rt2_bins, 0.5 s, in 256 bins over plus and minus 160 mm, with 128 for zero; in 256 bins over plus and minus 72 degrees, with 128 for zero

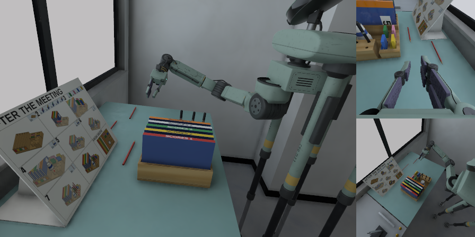R 739 -213 925, 19 81 -56, 98 -18 7, 23. Base. Camera 585 822 1269, 0 -91 -41, -99 -5 10

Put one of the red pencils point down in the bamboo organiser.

0 173 115 91 75 136 134 206 128 128 128
